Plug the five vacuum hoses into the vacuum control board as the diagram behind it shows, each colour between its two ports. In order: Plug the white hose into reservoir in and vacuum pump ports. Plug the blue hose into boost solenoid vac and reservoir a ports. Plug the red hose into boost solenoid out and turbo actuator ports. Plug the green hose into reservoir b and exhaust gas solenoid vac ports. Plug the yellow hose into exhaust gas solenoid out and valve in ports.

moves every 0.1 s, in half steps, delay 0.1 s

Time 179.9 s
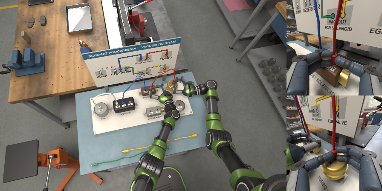C566 R551749385417518553553493585004t500490627i512511631m488512631e596718288 L516750378427506568568506573004t500509626i512488631m488488631e512711257

L498520499484500500500
hold
hold
hold
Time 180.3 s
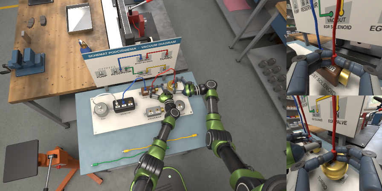C566 R551749385417518553553493585004t500490627i512511631m488512631e596718288 L517750378426510567568510573004t500509626i512488631m488488631e511711256

hold
R499512497498500499500t500516489i500485491m500485491 L498510496498500499500t500482486
R499502497t500506496i500494497m500495497 L498500496500500500500t500487491i500513491m500513491
R500498496500500500500t500499500i500501500m500501500 L500496496t500500499i500502497m500502497
R503496495t500498500i500502500m500502500 L501496494t500510503i500493499m500493499
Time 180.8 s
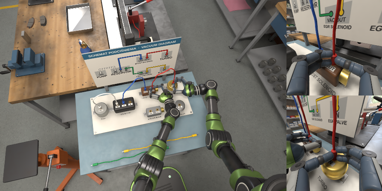C566 R551749385417518553553493585005t500490627i512512631m488512631e596719288 L516750378427510567568510573004t500509626i512488631m488488631e511712255

R509494489t500496500i500504500m500504500 L509492489t500512504i500492500m500492500
R520488482t500496500i500504500m500505500 L518488478t500512504i500493500m500492501
R541476469t500492502i500506500m500507500 L536474461t500505502m500496501
R557464457t500494502m500505500 L550466446t500501500i500499500m500499500
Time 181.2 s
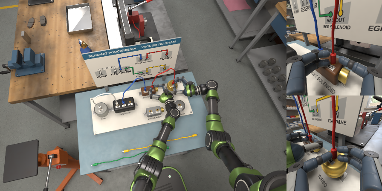C566 R553749384417518553553493585012t500486627i512515631m488515631e596720285 L518750377427510567568510573022t500520629i512481630m488481630e511714253

R549468464m500503500 L543468453
R530480476t500498501 Li500501500
hold
hold
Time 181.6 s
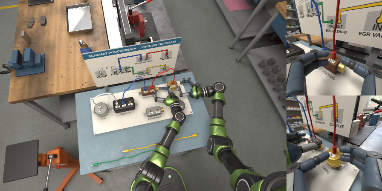C566 R560744379417518553553493585022t500481629i512519631m488520631e598723280 L525745370427510567568510573024t500521629i512480630m488480630e512718247

R498500499 L499498497
hold
hold
R500494496 L499496495
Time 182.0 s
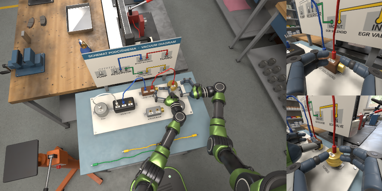C566 R561744379417518553553493585023t500480629i512520631m488520631e598723280 L525745371427510567568511573024t500521629i512480630m488480630e512718247

R499488497e500486504 L498488496e502486504
R499474497e501472505 L498474499e501472505
R497458498e501456505 L498458499e501454505
R498444496e500446504 L499444497e502446504
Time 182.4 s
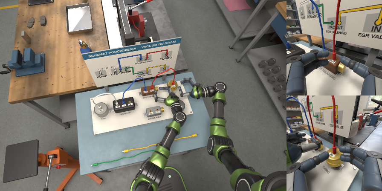C566 R561743379417518553553493585023t500480629i512520631m488520631e598722280 L525744370427510567568511573024t500521629i512481630m488480630e512717247

R498432496e501442503 L498432496e500442500
R499430497e501440503 L498430496e500442500
R499434497e501440505 L498434496e501442503
R499440497e501440505 L499440497e502440504
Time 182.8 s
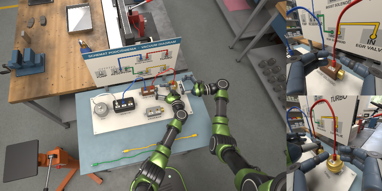C566 R561733379417518553553493585023t500480629i512520631m488520631e598713280 L525734370427510567568510573024t500521629i512481630m488480630e511708246

R499442497e501440505 L499440497e502440504
R499442497e500440504 L499440497e502440504
R499440497e500440504 L498440496e502440504
R498438496e500440504 L498438496e501440503
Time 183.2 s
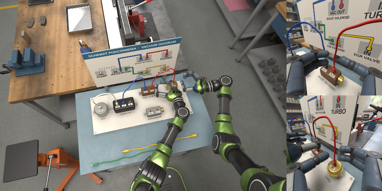C566 R561724379417518553553493585023t500480629i512520631m488520631e598704280 L525725370427510567568511573024t500521629i512481630m488480630e511699246

R498438496e500440504 L498440496e502440504
R498440496e500440504 L499440497e502440504
R499442497e501440505 L499442497e502440504
R499442497e501440505 L499442497e502440504
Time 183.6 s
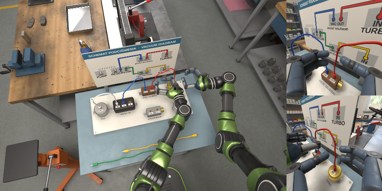C566 R561714379417518553553493585023t500480629i512520631m488520631e598695280 L525715370427510567568510573024t500521629i512481630m488480630e511690246

R499442497e501440505 L498442496e502440504
R499446497e501440505 L498446496e501438505
R498456496e500440507 L498456496e503438506
R498470496e500456507 L498470496e503454506
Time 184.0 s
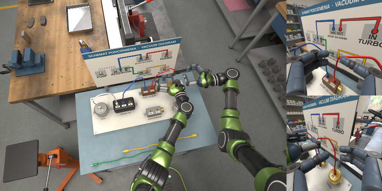C566 R561705379417518553553493585023t500480629i512520631m488520631e598686280 L525706370427510567568510573024t500521629i512481630m488480630e511681246

Le503474506
hold
hold
hold
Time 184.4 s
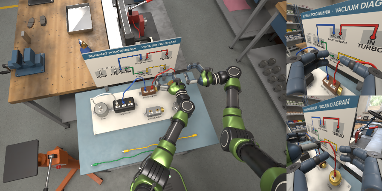C566 R561702379417518553553493585023t500480629i512520631m488520631e598680280 L525703370427510567568511573024t500521629i512481630m488480630e512675247

R495508472507498488500 L479510469511518502500
R493522448515498474500 L458524441520538505500
R488534421519498463500 L435540409519554511500
R485536410522496457500 L424540396512558519500
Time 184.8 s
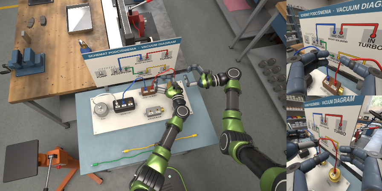C566 R560705375418522553551485585023t500480629i512520631m488520631e598682277 L522705367434505575575507565024t500521629i512481630m488480630e507680241

R485534418519496460500 L432536403503550523500
R490528434515496467500 L444530421499540525500
R494526450511498474500 L454526439496530523500
R495524458509498477500 L460522449497526521500
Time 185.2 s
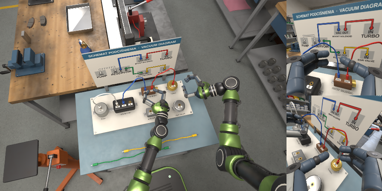C566 R558710362423534555545466583023t500480629i512520631m488520631e594689263 L512711352457497590589515543024t500521629i512481630m488480630e491691217

R491528451511496474500 L453524441496528523500
R486534432511496465500 L438530423496534530500
R482540416512494459500 L422538404493538535500
R479544405513494454500 L413542392488540541500
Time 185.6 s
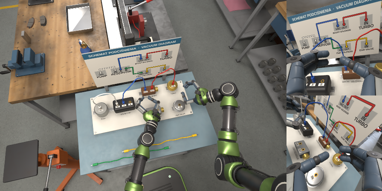C566 R557716354429542556537455582023t500480629i512520631m488520631e592691254 L504716343473495596592530527024t500521629i512481630m488480630e485693204

R479548405511494453500 L409546390480536546500
R480550407507494451500 L410550392471532550500
R481550413504494454500 L411552398463526552500
R482548416503496455500 L411550402455520555500
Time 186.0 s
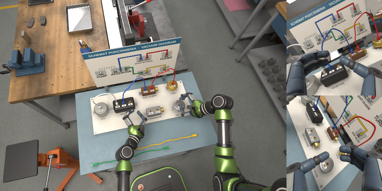C566 R554724339440557556521443580023t500480629i512520631m488520631e589693238 L490723326494502600584554504024t500521629i512481630m488480630e484693187

R483546421501496459500 L414550406450516554500
R482544423498496460500 L414546409447512552500
R483542425496496463500 L418544411445508551500
R484542428495498465500 L419540416444506549500
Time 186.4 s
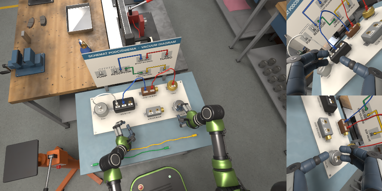C566 R551732327453569555505440580023t500480629i512520631m488520631e589693226 L477732311500527596564574479024t500521629i512481630m488480630e489691179

R483542430494498466500 L423540421442504548500
R485542431491498467500 L427538423441504547500
R485542431490500469500 L425540422441506542500
R483546425489500468500 L418542418441512533500
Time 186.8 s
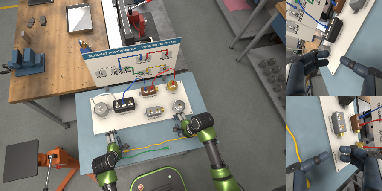C566 R549739316467579552493443582023t500480629i512520631m488520631e593693220 L465740297493555583542577453024t500521629i512481630m488480630e491691178

R482550423487502467500 L412546412442518524500
R482552420482502467500 L408550407439520518500
R482554420480502467500 L409552406438518515500
R483556418479502469500 L410552408436516514500
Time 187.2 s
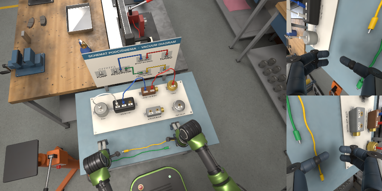C566 R546748303483587545484452586023t500480629i512520631m488520631e597692219 L450748282491577563526563427024t500521629i512481630m488480630e491692183

R484552424479504472500 L415550411440514512500
R485546431481504477500 L425546422446512510500
R489538443482504483500 L439538437454510508500
R492530454486502488500 L455528453464508507500
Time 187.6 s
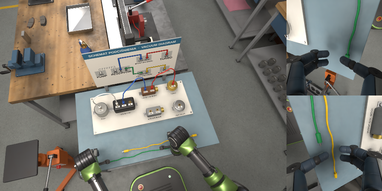C566 R544756291498593536480464591023t500480629i512520631m488520631e598692222 L437757268490593536517537409024t500521629i512481630m488480630e488693191

R497520468491502492500 L470518469476504505500
R498510483 L483510481486502504500
R501504491497500498500 L493504492
hold
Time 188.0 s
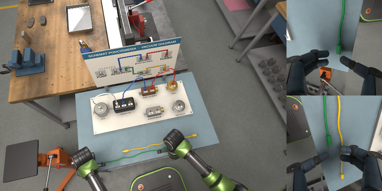C566 R543759286502595531479470593023t500480629i512520631m488520631e598693224 L432760262489597524514525404024t500521629i512481630m488480630e486693196

hold
R501500498500500500500
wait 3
L503500499
hold
hold
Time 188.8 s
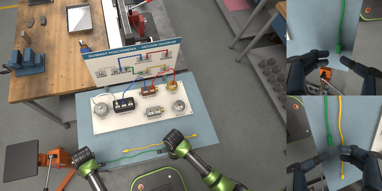C566 R543760286503595530479471593023t500480629i512520631m488520631e597693224 L432760262488597523514524404024t500521629i512481630m488480630e485693196

L503498499
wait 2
R484514495494500499500 L512514495494496499500
R468528491487502499500 L521528496489490498500
R464536491483502497500 L524536495488488497500
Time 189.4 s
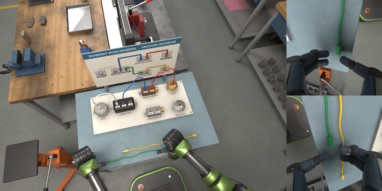C566 R542761286503596529479472594023t500480629i512520631m488520631e597693224 L433761262488597521515523404024t500521629i512481630m488480630e485693196

R473536491485500498500 L516536496488490497500
R484530495489500498500 L509530496490494497500
R493522496 L505522499494496499500
L503512499
